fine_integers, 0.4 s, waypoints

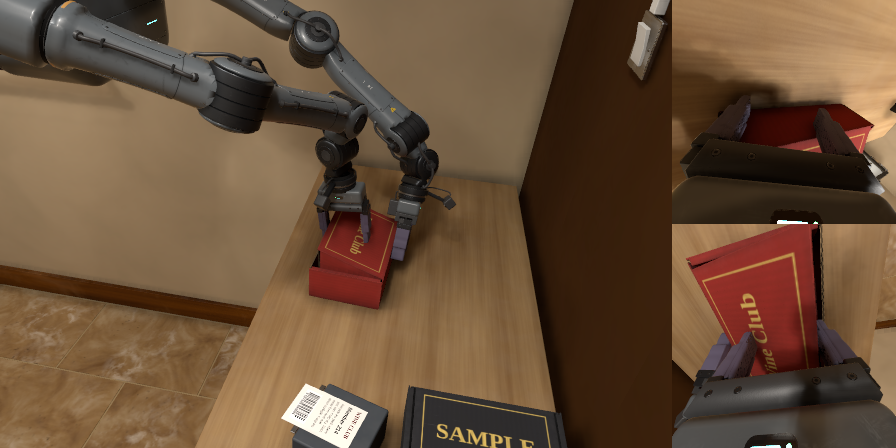R 480 92 104, 15 -1 -99, -99 2 -15, 82. L 599 149 44, -5 -41 -91, 0 -91 41, 90. Base. Camera 662 -858 797, -18 80 -57, 97 24 4
48007,9161,10365,-21240,21690,-1681,8209,59881,14906,4374,27211,-121,-706,8959,0,0,0

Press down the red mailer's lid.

47425,9016,9565,-21406,21967,-1204,9393,59709,14862,4328,27203,-199,-775,8959,0,-6,-1
